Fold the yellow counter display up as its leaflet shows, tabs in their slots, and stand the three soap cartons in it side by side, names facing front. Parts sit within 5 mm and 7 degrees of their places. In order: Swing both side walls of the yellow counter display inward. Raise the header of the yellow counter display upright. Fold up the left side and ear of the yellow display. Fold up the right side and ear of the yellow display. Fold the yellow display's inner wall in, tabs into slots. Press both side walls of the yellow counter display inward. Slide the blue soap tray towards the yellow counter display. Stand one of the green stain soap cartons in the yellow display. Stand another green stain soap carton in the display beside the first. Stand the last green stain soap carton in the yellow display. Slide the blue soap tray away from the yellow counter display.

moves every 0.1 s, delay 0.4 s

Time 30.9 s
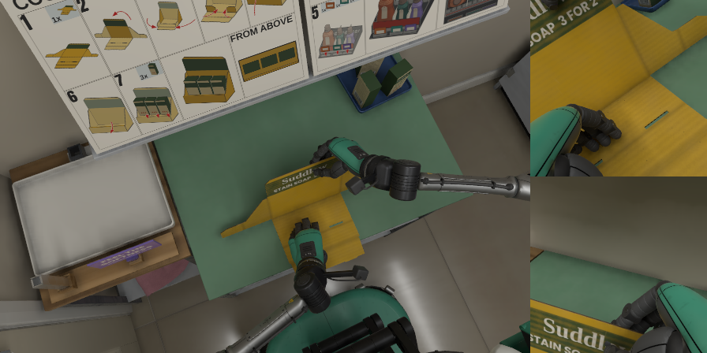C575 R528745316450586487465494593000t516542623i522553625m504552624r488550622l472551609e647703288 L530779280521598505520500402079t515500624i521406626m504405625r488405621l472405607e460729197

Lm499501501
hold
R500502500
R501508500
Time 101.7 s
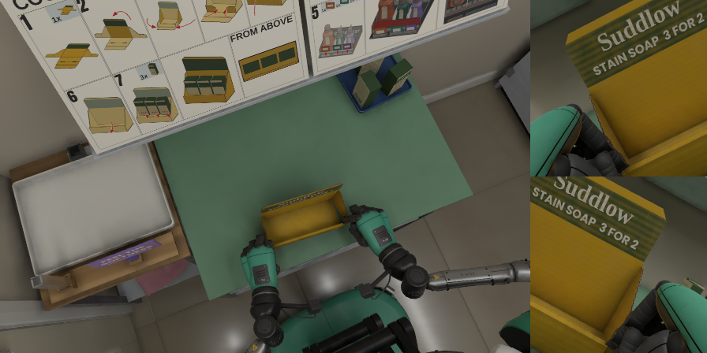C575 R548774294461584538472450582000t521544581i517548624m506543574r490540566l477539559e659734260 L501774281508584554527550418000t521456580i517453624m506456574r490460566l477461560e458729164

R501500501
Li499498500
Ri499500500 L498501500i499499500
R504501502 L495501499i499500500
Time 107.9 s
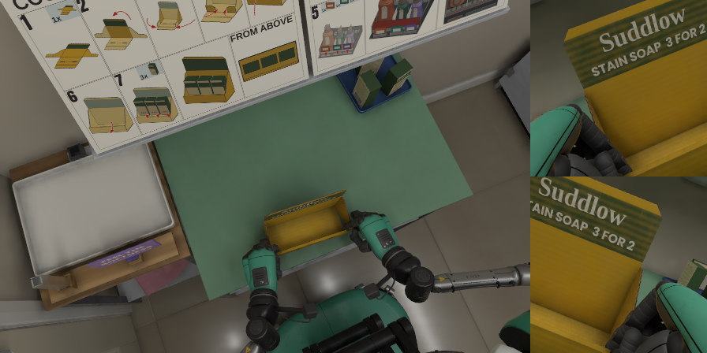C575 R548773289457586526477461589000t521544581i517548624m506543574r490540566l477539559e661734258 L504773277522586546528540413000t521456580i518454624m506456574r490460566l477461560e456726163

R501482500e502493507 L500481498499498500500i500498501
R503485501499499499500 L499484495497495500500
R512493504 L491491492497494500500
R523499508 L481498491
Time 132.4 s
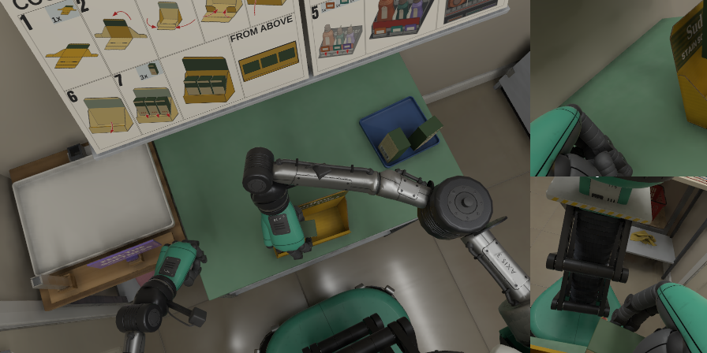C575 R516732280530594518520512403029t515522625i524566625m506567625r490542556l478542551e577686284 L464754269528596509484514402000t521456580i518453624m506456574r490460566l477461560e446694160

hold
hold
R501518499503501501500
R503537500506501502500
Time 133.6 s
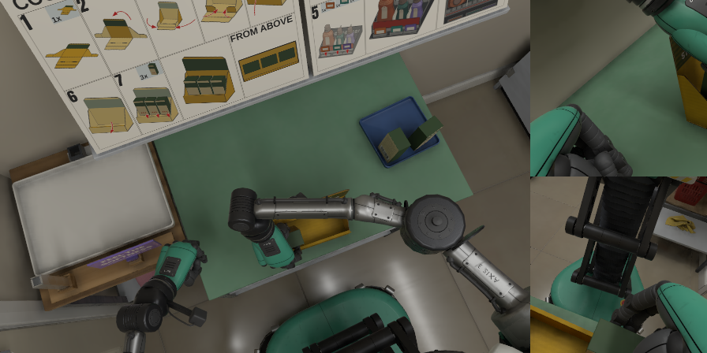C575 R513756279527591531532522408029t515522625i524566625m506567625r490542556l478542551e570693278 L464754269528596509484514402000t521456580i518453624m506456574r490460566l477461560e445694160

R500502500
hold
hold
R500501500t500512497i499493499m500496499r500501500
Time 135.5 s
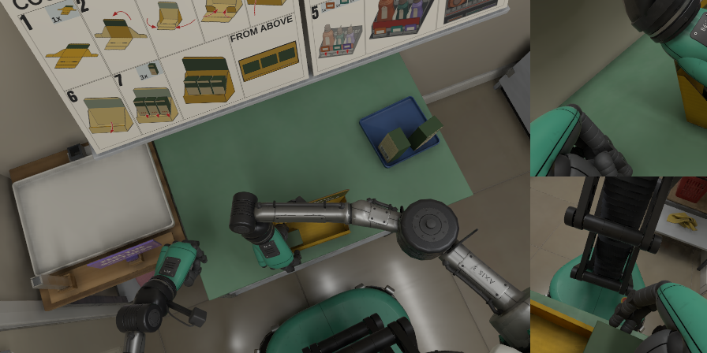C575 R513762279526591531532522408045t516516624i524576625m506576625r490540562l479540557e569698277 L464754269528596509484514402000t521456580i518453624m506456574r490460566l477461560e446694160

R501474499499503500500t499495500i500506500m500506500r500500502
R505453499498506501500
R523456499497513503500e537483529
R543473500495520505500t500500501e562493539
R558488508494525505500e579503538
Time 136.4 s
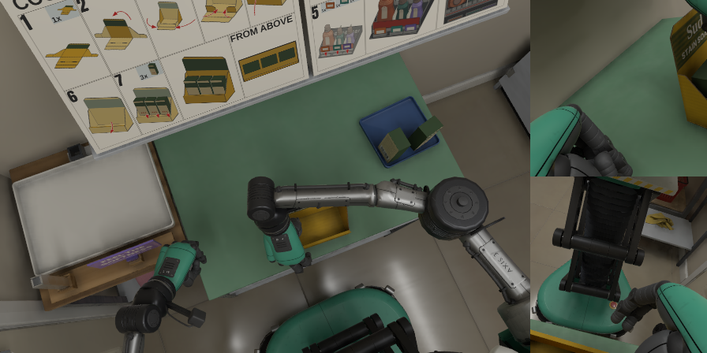C575 R521747278527594523515520403055t515511624i523581625m506581625r490540566l479539559e583693288 L464754269528596509484514402000t521456580i518453624m506456574r490460566l477461560e445694160

R561500525497525507500e581500486
R553500536497525507500
R542501548498525507500
R530500558499525507500
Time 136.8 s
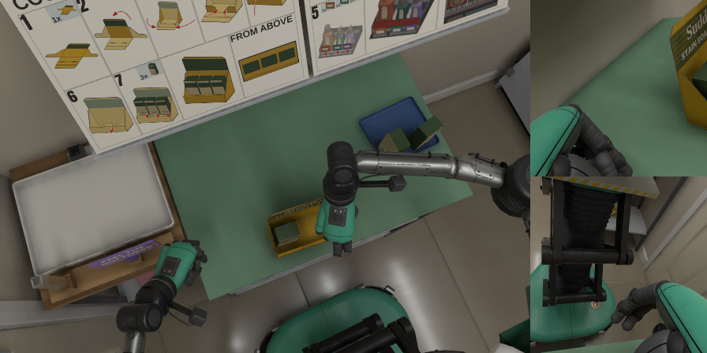C575 R547745286523597507478512403054t515512624i523581625m506581625r490540566l479539559e619695296 L464754269528596509484514402000t521456580i518453624m506456574r490460566l477461560e446694160

R522501562500525507500
R519501563501524507500
R519502562502524507500
R519508560503522507500e499500501
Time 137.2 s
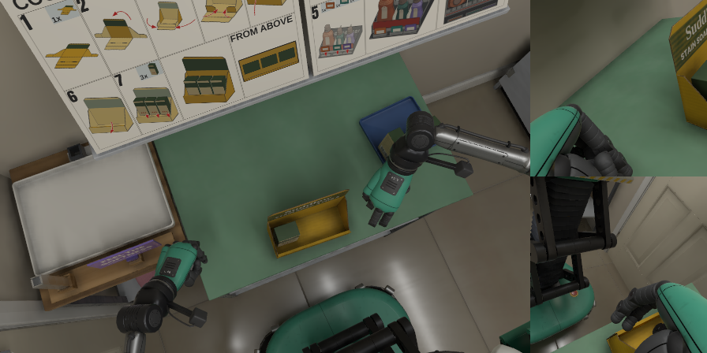C575 R568746299513599497444504417054t515512624i523581625m506581625r490540566l479539559e647695289 L464754269528596509484514402000t521456580i518453624m506456574r490460566l477461560e445694160

R517514555503518505500
R510511535503511503500
R502505513
hold
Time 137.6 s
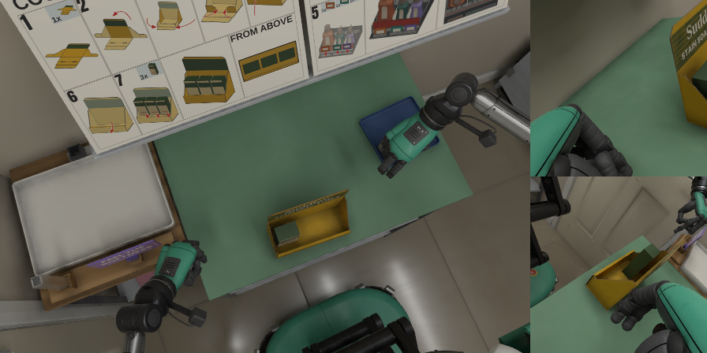C575 R576746325501600494419497442054t515512624i523581625m506581625r490540566l479539559e652696287 L464754269528596509484514402000t521456580i518453624m506456574r490460566l477461560e445694160

hold
hold
R500500500
R499506500
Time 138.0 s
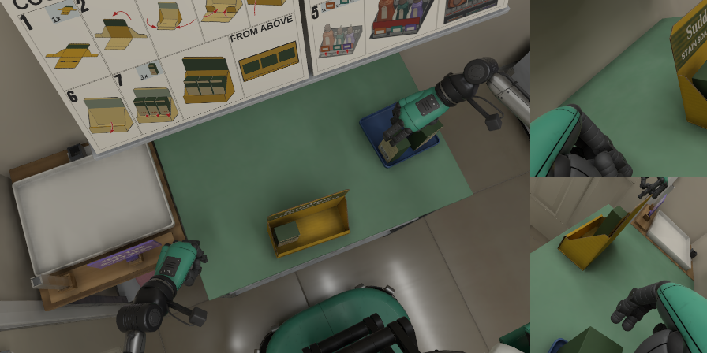C575 R580750340495600497410494457054t515512624i523581625m506581625r490540566l479539559e650697288 L464754270528596509484514402000t521456580i518453624m506456574r490460566l477461560e446694160

R497518499
R497526498
R498526498
R500519499500499500500
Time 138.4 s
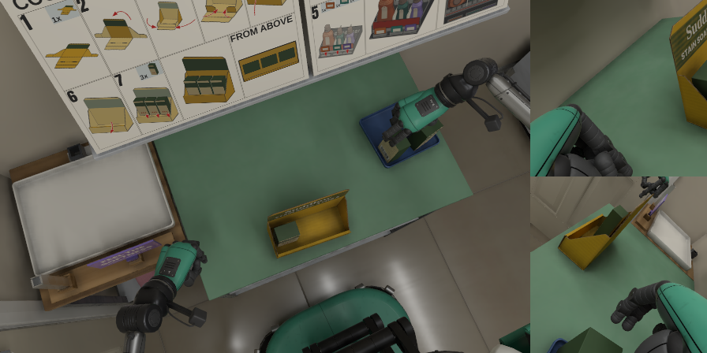C575 R580750340495600498410495457054t515512624i523581625m506581625r490540566l479539559e650697288 L464754269528596509484514402000t521456580i518453624m506456574r490460566l477461560e446694160

R500510500
hold
hold
hold
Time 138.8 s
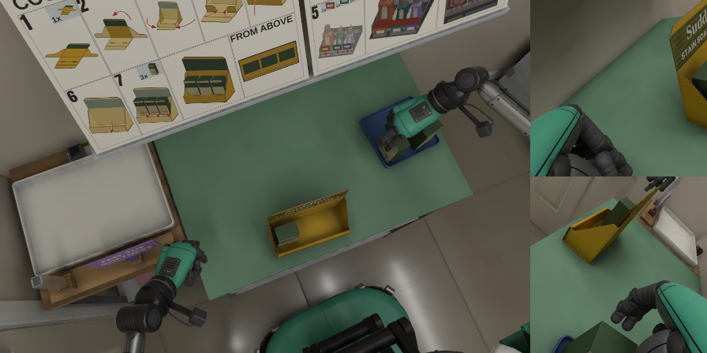C575 R579759340495600498410494457054t515512624i523581625m506581625r490540566l479539559e649700288 L464754269528596509484514402000t521456580i518453624m506456574r490460566l477461560e446694160

Rt500505500i500495500m500495500
hold
Rt500505500i500495500
Rt500504500i500495500m500495500
Rt500504500i500495500
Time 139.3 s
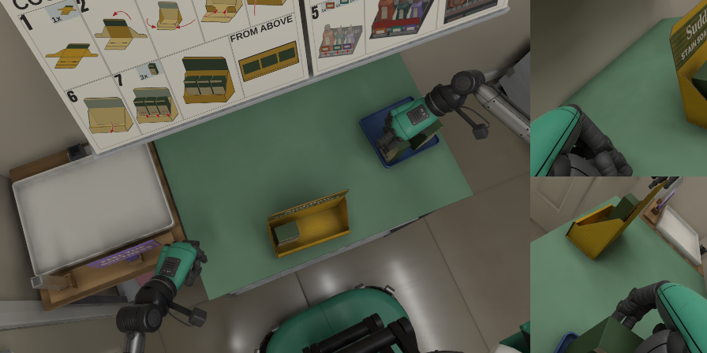C575 R579762340495600498410494456054t515512624i523581625m506581625r490540566l479539559e648701288 L464754269528596509484514402000t521456580i518453624m506456574r490460566l477461560e446694160

Ri500495500m500496500
Rt500504500i500495500m500496500
Rt500504500i500495500m500496500
Rt500504500i500495500m500496500
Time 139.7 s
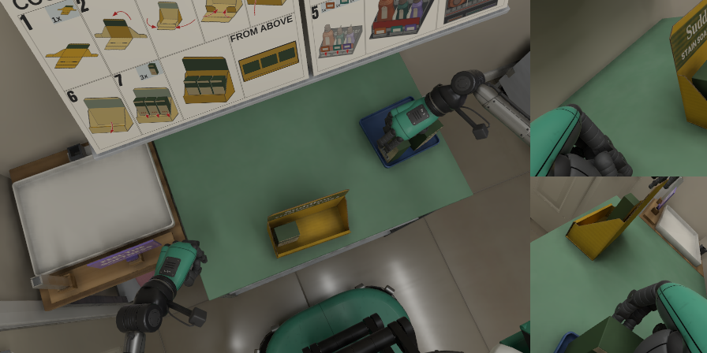C575 R579762340495600498410494456043t515518624i523575625m506576625r490540566l479539559e648701288 L464754269528596509484514402000t521456580i518453624m506456574r490460566l477461560e446694160

Rt500501500i500499500m500496500
Rt500499500m500496500
Rt500504499i500497499m500499499
Rt501510498i500494499m500498499r500500498l500500498
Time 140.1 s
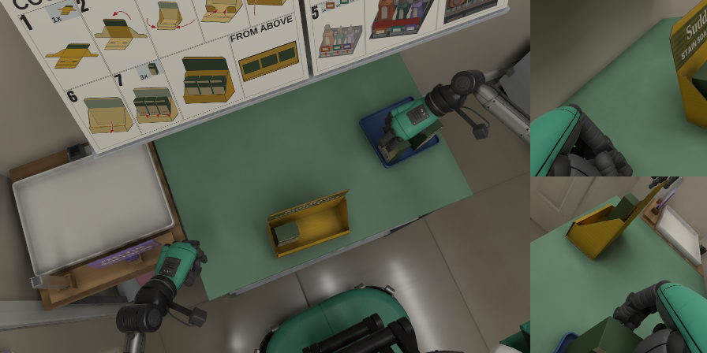C575 R579762340495600498410494456033t515522624i523569626m506571625r490540566l479539559e648701288 L464754269528596509484514402000t521456580i518453624m506456574r490460566l477461560e446694160

Rt501516497i499492498m500496498r500500497
Ri499492498m500494498l501500497
Ri499491498r500500497
Rr500500497l501501498
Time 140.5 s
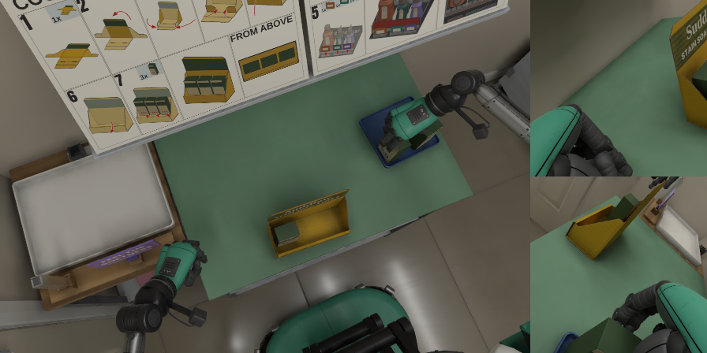C575 R579761340495600498410494456032t515522624i524568625m506568625r490540566l479539559e648701288 L464754269528596509484514402000t521456580i518453624m506456574r490460566l477461560e446694160

Rl501501498
Rr500500497l500500498
R500486500l500500498
R500461500
R500441500t502515497r500501498l500501498e507478500
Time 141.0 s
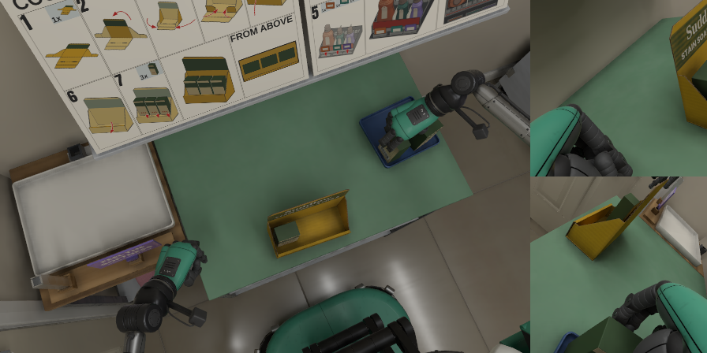C575 R579762340495600498410495456029t515524624i524568626m506568625r490540561l479540556e648701288 L464754269528596509484514402000t521456580i518453624m506456574r490460566l477461560e446694160

R500435499e505475501
R496442491500507500500
R489456477499519500500r499501498l500501499
R482473463499529500500
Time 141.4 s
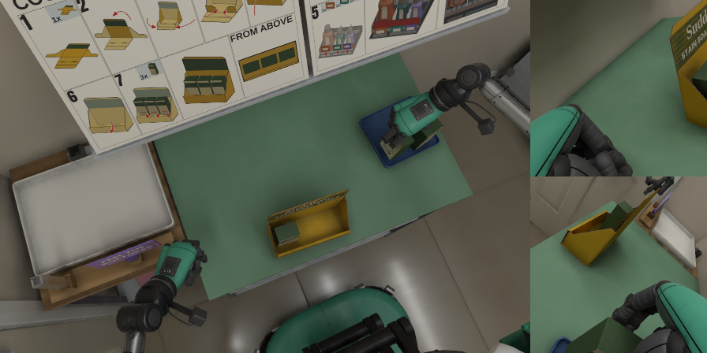C575 R579752340495600498410495456029t515523624i524567626m507568625r490540559l479540553e649699288 L464754270528596509484514402000t521456580i518453624m506456574r490460566l477461560e446694160

R478487453500533501500
R475496448500534502500r500502499l500500499
R473499446500534502500
R472500446499534502500
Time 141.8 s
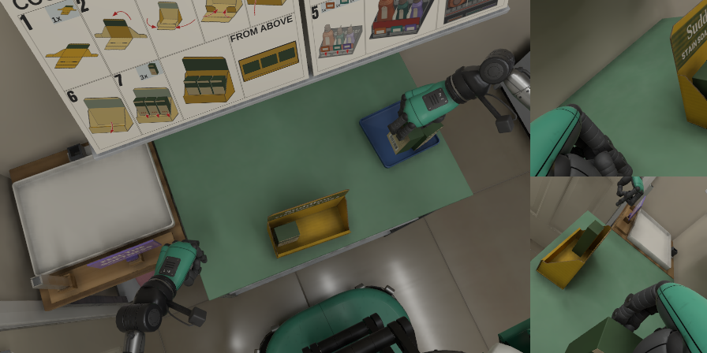C575 R576731334496600499404495472029t515524624i524567626m507568625r490541557l478541552e655691285 L464754270528596509484514402000t521456580i518453624m506456574r490460566l477461560e445694160

R471499447499533502500
R467500452499533501500
R459500460500533501500e460499533
R451501469502534502500e436500544
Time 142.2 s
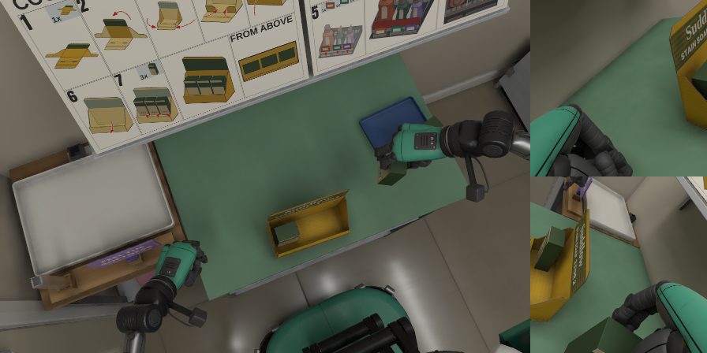C575 R566729313495600502402495520029t515524624i524567626m507568625r490543556l478542551e668689276 L464754269528596509484514402000t521456580i518453624m506456574r490460566l477461560e445694160

R445501474506535504500e414502546
R444504476510535507500e399506538
R445509477512535509500e389511523
R456510481511529508500e406512508
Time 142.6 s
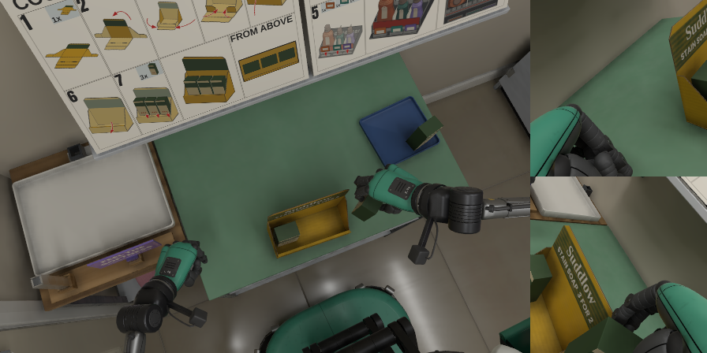C575 R552730295495600504421493562029t515524624i524567626m507568625r490543556l478542551e662688281 L464754269528596509484514402000t521456580i518453624m506456574r490460566l477461560e445694160

R476506489506516504500
hold
R502500500
hold
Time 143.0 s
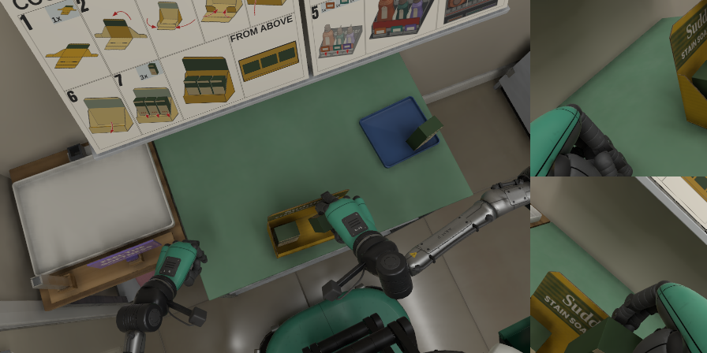C575 R530732286491597521460477589029t515524624i524567626m507568625r490543556l478542551e624691296 L464754270528596509484514402000t521456580i518453624m506456574r490460566l477461560e445694160

R501502500
R502506501499501500500
R503515502
R503528501
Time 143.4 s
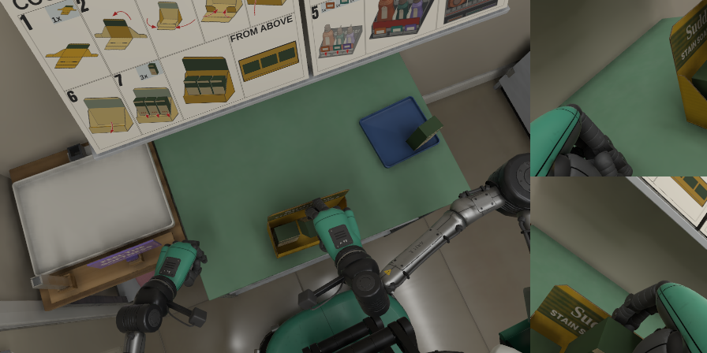C575 R526733284491596525469473591029t515524624i524567626m507568625r490543556l478542551e611692296 L464754269528596509484514402000t521456580i518453624m506456574r490460566l477461560e445694160

R502539501e501515498
R500542500e500516498
R500539500e499516497
R500534499t503515497e499515497
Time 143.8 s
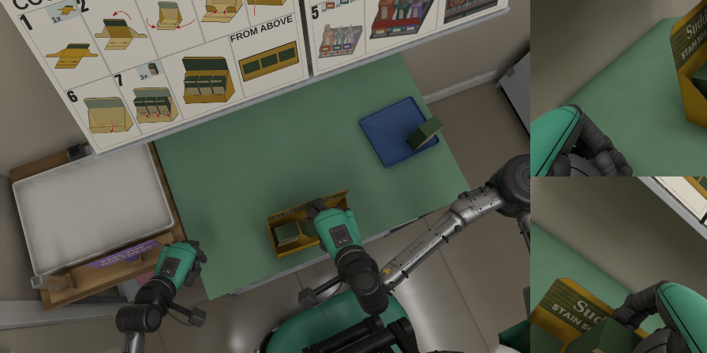C575 R527738285491597524469474592029t515524624i524567626m507568625r490543556l478542551e612694296 L464754269528596509484514402000t521456580i518453624m506456574r490460566l477461560e445694160

R500526500e499511497
R500518500e499508498
R501511500e500505499
R501506500
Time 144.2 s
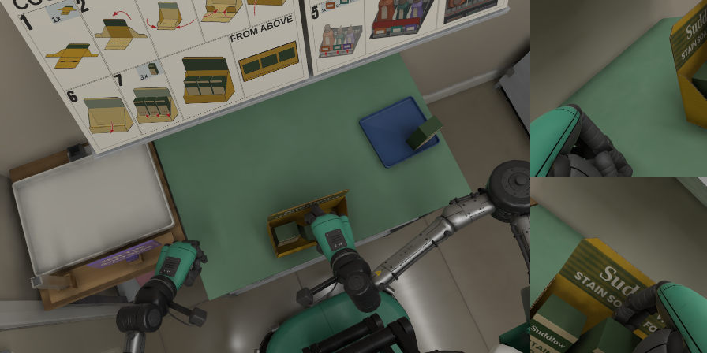C575 R527754285491597524469474592029t515524624i524567626m507568625r490543556l478542551e612701295 L464754269528596509484514402000t521456580i518453624m506456574r490460566l477461560e445694160

R500503500
hold
hold
hold
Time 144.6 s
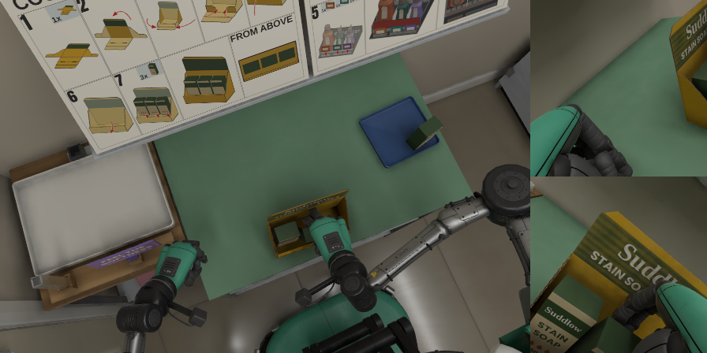C575 R527761285491597524469474592029t516524625i524568626m507568625r490543556l478542551e611705294 L464754269528596509484514402000t521456580i518453624m506456574r490460566l477461560e445694160

Rt501512497i499493498m500496499
Rt500504499i499497499m500498499
Rt500499500i500501500m500501500
Rt500499500i500501500m500501500
Rt500498500i500502500m500502500
Rt500498500i500502500m500502500
Rt500495500i500506500m500505500r500499501l500500501
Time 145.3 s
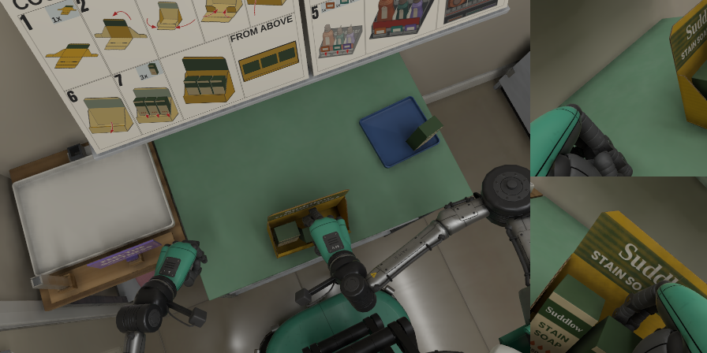C575 R527762285491597524469474592030t516523624i524568626m507568625r490543556l478542551e611705294 L464754269528596509484514402000t521456580i518453624m506456574r490460566l477461560e445694160

Ri500506500m500505500r500498504l500499504
Rt499497500l501497504
Rt499500500r500498506l500499504
Rm500501501r500500504l500500502
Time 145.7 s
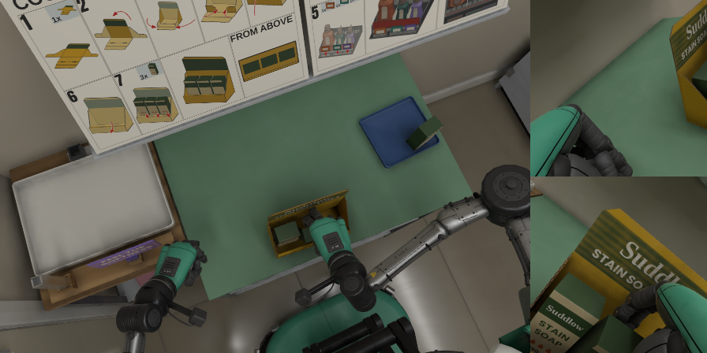C575 R527762285491597524469474592035t516521624i524571626m507571625r490543556l478542551e611705294 L464754269528596509484514402000t521456580i518453624m506456574r490460566l477461560e445694160

Rr500500504l501500502
Rr500500503l501500502
Ri500499500
Rr500500502l500500502
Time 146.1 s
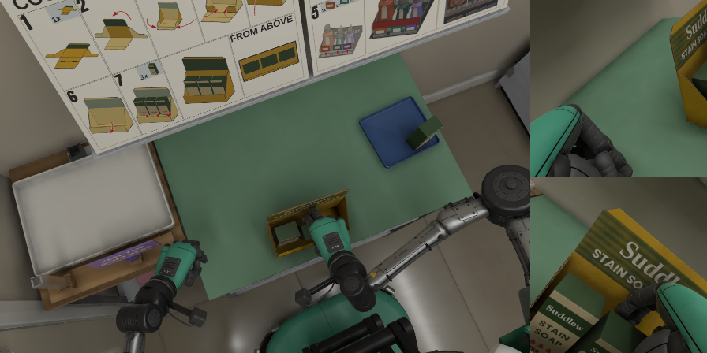C575 R527762285491597524469474592043t515517625i524576626m507575625r490541561l478540555e611705294 L464754269528596509484514402000t521456580i518453624m506456574r490460566l477461560e445694160

R500497500t500498500i500501500m500501500r500500502
R500477500t500494500i500505500m500505500
R500452500l500500501e502479505
R501436498t500496500e501471505
R501435499e501471504
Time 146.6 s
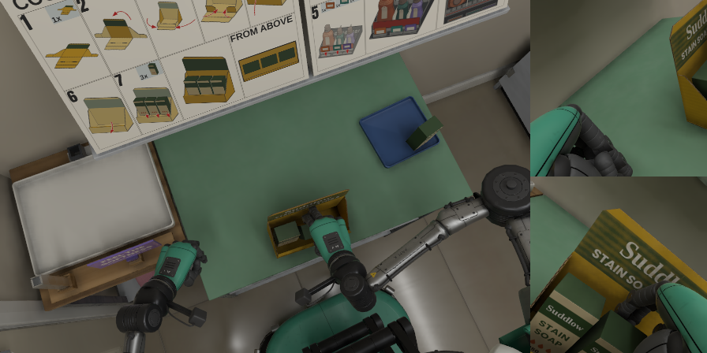C575 R527762285491597524469474592043t515518625i524576626m507576626r490541565l479540558e611705294 L464754269528596509484514402000t521456580i518453624m506456574r490460566l477461560e445694160

R501442511499499500500e509474503
R500453527499498499500e517478503
R500471545498497499500e525485501
R500488558497496499500e528493499
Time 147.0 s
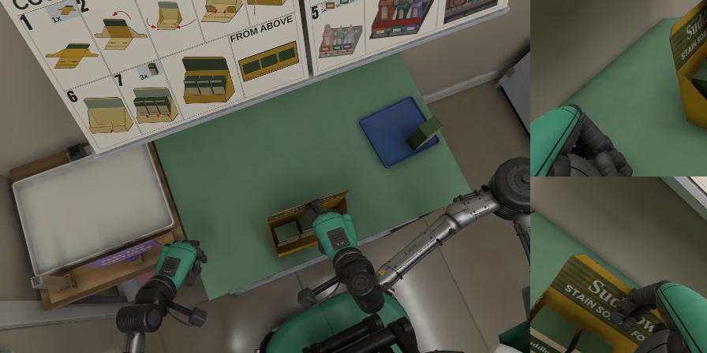C575 R527743285491597524469474592053t515512625i524581626m507581626r490541566l478539559e612698295 L464754269528596509484514402000t521456580i518453624m506456574r490460566l477461560e445694160

R504499565497495499500e531498498
R511503563497495499500
R528508551497495499500
R546513538497495499500
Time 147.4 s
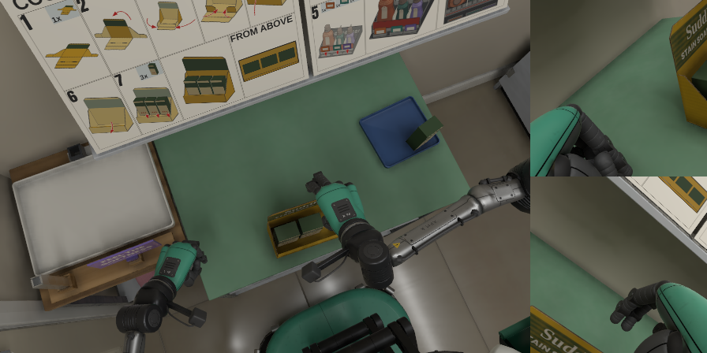C575 R527727297491597522466477591054t515512625i524581626m507581626r490541566l478540559e618689296 L464754269528596509484514402000t521456580i518453624m506456574r490460566l477461560e445694160

R557517529498495499500e560503481
R560517525498495499500e557500476
R559516525497495498500
R558517525497495498500
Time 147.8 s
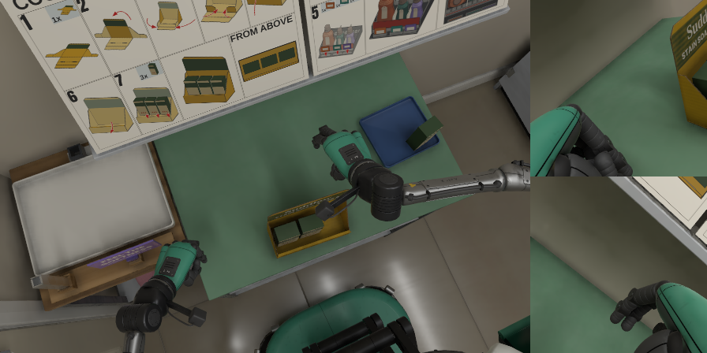C575 R534729320492598516459482590054t515512625i524581626m507581626r490541566l478540559e632689295 L464754270528596509484514402000t521456580i518453624m506456574r490460566l477461560e445694160

R558518525497495498500
R558517524497495498500
R558516524497495498500
R558516524497495498500
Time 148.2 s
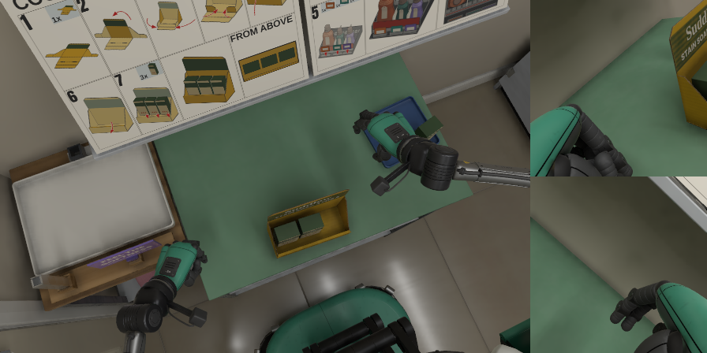C575 R558736331494599512452487587054t515512625i524581626m507581626r490541566l478540559e655690286 L464754269528596509484514402000t521456580i518453624m506456574r490460566l477461560e446694160

R557520524497495498500
R553523523498496498500
R535517515
R515507506
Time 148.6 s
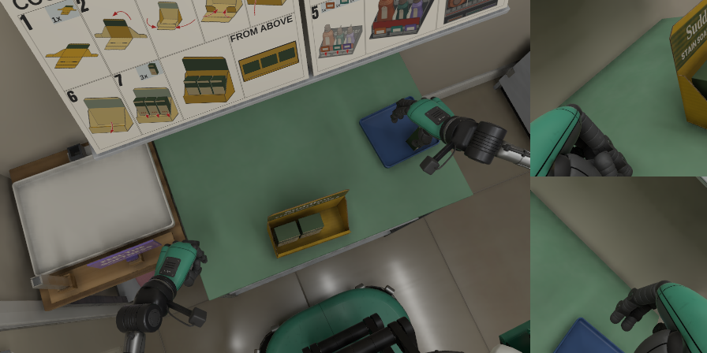C575 R582743341495600507446492584054t515512625i524581626m507581626r490541566l478540559e669690274 L464754269528596509484514402000t521456580i518453624m506456574r490460566l477461560e445694160

hold
R499499499
hold
hold
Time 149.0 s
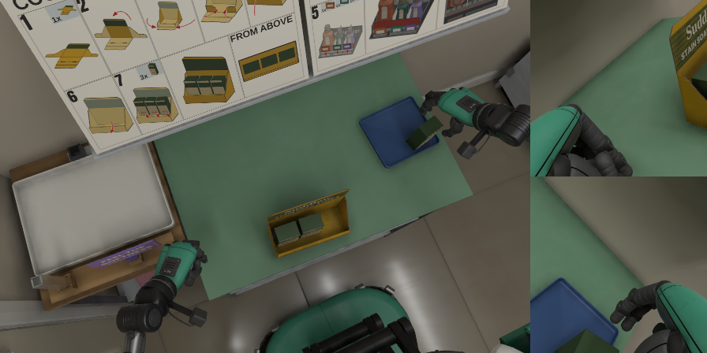C575 R599750348497600504442495581054t515512625i524581626m507581626r490541566l478540559e675690268 L464754269528596509484514402000t521456580i518453624m506456574r490460566l477461560e445694160

R498502499
R496505498
R496514498
R498522499
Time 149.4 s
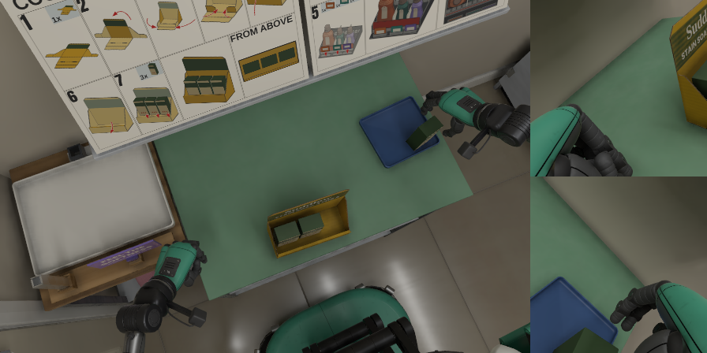C575 R600750348497600504442495581054t515512625i524581626m507581626r490541566l478540559e675690268 L464754269528596509484514402000t521456580i518453624m506456574r490460566l477461560e445694160

R500526500
R500524500
R500515500
hold
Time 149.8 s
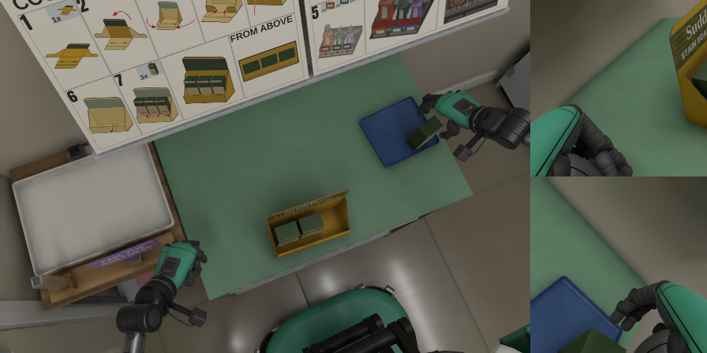C575 R598754348497600504442495581054t515512625i524581626m507581626r490541566l478540559e675691268 L464754269528596509484514402000t521456580i518453624m506456574r490460566l477461560e445694160

hold
hold
hold
hold
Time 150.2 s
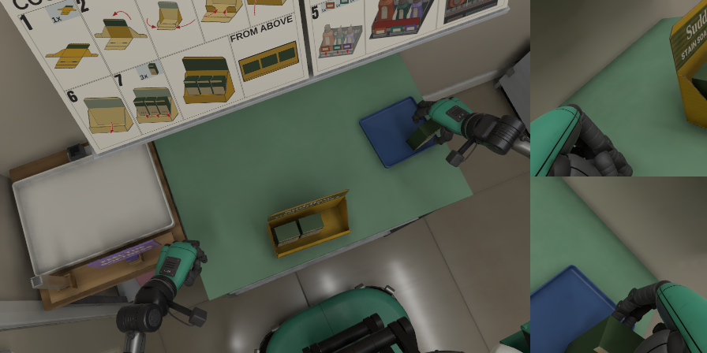C575 R598762348497600504442495581054t515512625i524581626m507581626r490541566l478540559e673693270 L464754269528596509484514402000t521456580i518453624m506456574r490460566l477461560e445694160

R501499500
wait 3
Rt500506500i500495500m500494500
hold
Rt500506500i500495500m500494500
Rt500505500i500494500m500494500
Rt500504500i500494500m500494500
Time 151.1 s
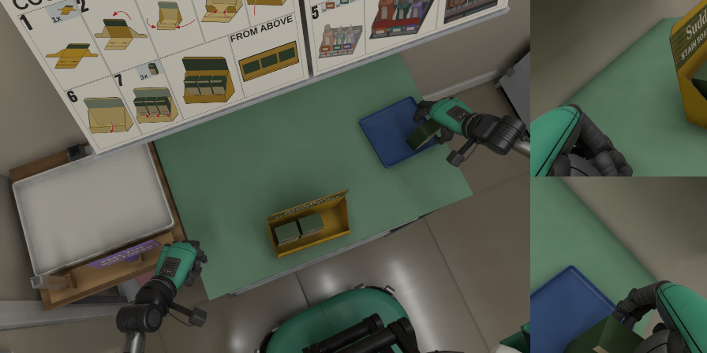C575 R599762348497600504442495581054t515512625i524581626m507581626r490541566l478540559e674693269 L464754269528596509484514402000t521456580i518453624m506456574r490460566l477461560e445694160

Rt500504500i500494500m500494500
Rt500504500i500494500m500494500
Rt500505500i500494500m500494500
Rt500500499i500494500m500499500
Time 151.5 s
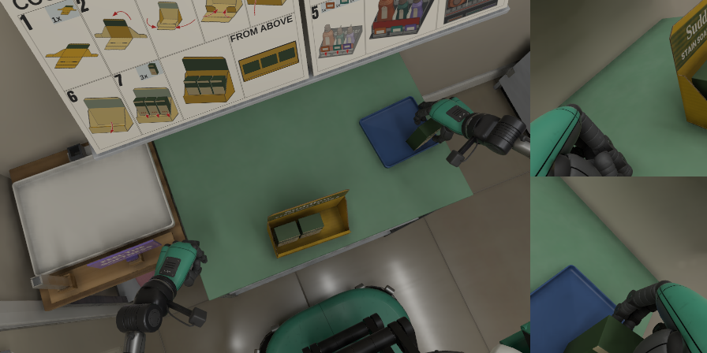C575 R599762348497600504442495581041t515519625i524575626m507574626r490541566l478540559e674693269 L464754269528596509484514402000t521456580i518453624m506456574r490460566l477461560e445694160

Rt500506499i499497499m499497499r500500499
Rt501512497i499496498m499495497r500500497l501500498
Rt501518496i499495498m499493497
Ri499494498r500500497l501500497
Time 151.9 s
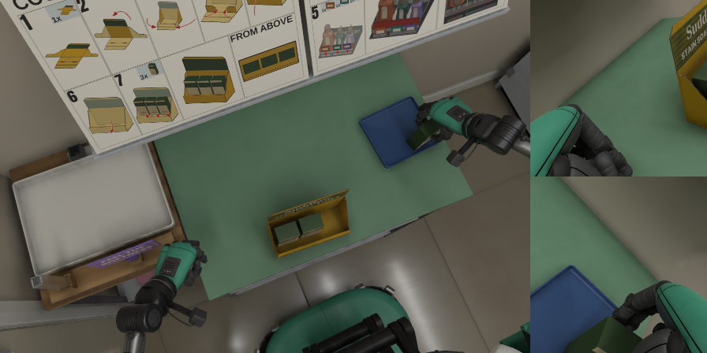C575 R599762348497600505442495581031t515522625i524568626m507568626r490541566l478540559e674693269 L464754269528596509484514402000t521456580i518453624m506456574r490460566l477461560e445694160

Rt501515497i499493499m500492498r500500497
Ri499492498r500500497l500500498
Rm500492497r500500497l500500498
hold
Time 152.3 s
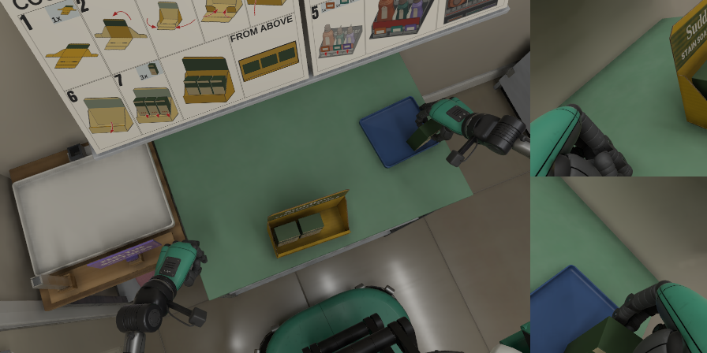C575 R599762348497600504442495581030t515523624i524567625m506567625r490541564l479540558e674693269 L464754269528596509484514402000t521456580i518453624m506456574r490460566l477461560e445694160

R500486500i499493498r500500497l500501498
R500462500
R500442500m500493498r500501497l500501498
R499436499
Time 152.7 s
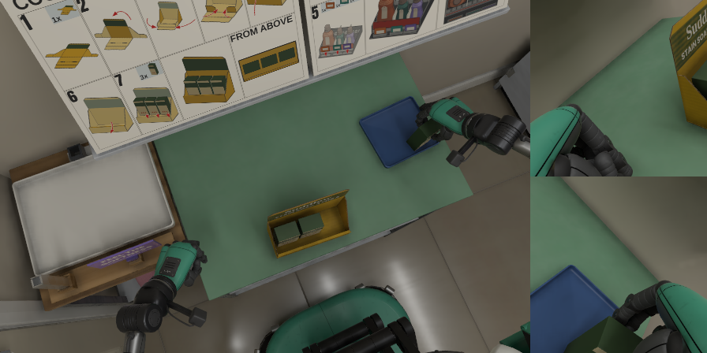C575 R599762348497600504442495581029t515523624i524567625m506567626r490540561l479540555e674693269 L464754269528596509484514402000t521456580i518453624m506456574r490460566l477461560e445694160

R494442492
R484454480500502501500r499501499l500501499
R474471467500505501500
R466486458500506500500e498495504
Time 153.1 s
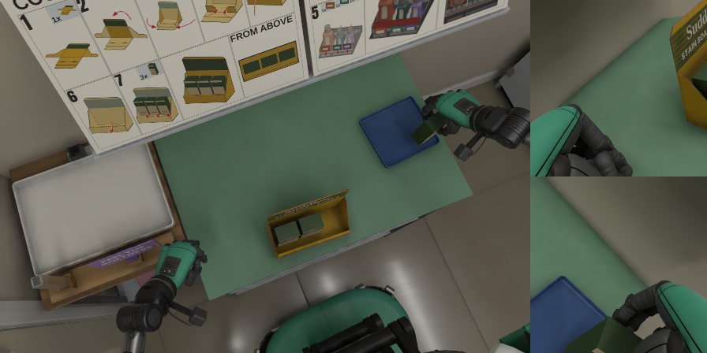C575 R599749348497600505442494581029t515523624i524567625m506567625r490541558l479541553e675690268 L464754270528596509484514402000t521456580i518453624m506456574r490460566l477461560e445694160

R461496453500506500500r500501499l500500499e494496508
R459499452500506500500
R460501452499506500500
R460500452500506501500
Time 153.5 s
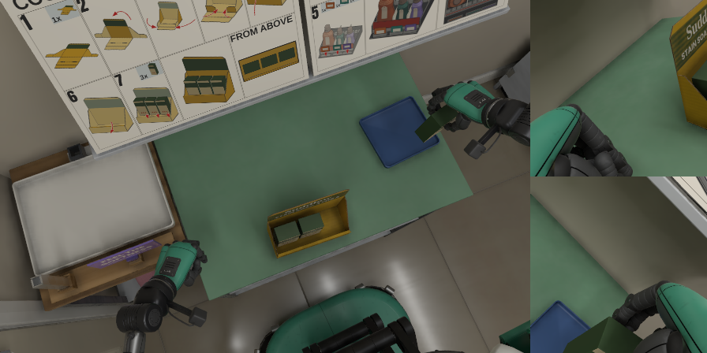C575 R593731341496600505445494583029t515523624i524567625m507567626r490542557l478542552e676688266 L464754270528596509484514402000t521456580i518453624m506456574r490460566l477461560e445694160

R460500452500505501500
R460500451500505500500
R458500454502506501500
R454501458506506503500e441502536
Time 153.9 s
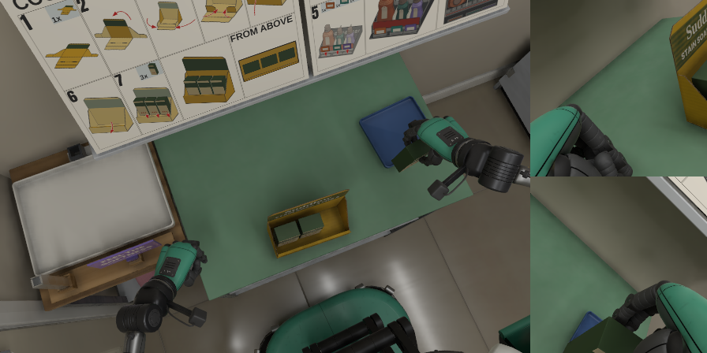C575 R577730321497600506452493588029t515523624i524567625m507567626r490543556l478542551e672687271 L464754269528596509484514402000t521456580i518453624m506456574r490460566l477461560e445694160

R450505464510506504500e430504535
R447511469513506505500e420509529
R458512478511505504500e434511518
R478506488506502503500
